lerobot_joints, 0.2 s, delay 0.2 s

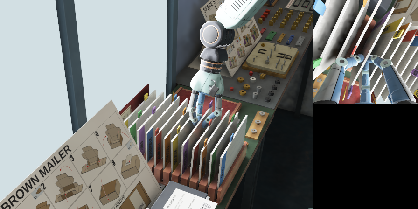R joints -30 21 119 30 32 -11, 331 292 149, -8 33 -94, 97 25 0, 6, tips 0 -14 147, 7 5 147, -10 6 147. Torso joints 289. Base. Camera -257 1131 894, 55 -62 -56, -74 -67 0
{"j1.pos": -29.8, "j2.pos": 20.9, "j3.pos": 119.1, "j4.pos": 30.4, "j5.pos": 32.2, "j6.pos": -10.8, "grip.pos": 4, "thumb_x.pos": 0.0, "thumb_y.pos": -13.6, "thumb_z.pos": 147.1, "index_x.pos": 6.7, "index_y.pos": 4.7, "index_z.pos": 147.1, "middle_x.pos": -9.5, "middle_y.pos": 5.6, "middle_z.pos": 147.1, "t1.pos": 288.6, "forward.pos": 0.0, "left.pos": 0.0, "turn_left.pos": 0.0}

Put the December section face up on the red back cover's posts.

{"j1.pos": -29.5, "j2.pos": 18.2, "j3.pos": 118.8, "j4.pos": 28.2, "j5.pos": 34.9, "j6.pos": -8.5, "grip.pos": 16, "thumb_x.pos": 0.0, "thumb_y.pos": 12.8, "thumb_z.pos": 130.9, "index_x.pos": -20.8, "index_y.pos": -11.7, "index_z.pos": 122.8, "middle_x.pos": 20.0, "middle_y.pos": -11.4, "middle_z.pos": 122.5, "t1.pos": 288.6, "forward.pos": 0.0, "left.pos": 0.0, "turn_left.pos": 0.0}
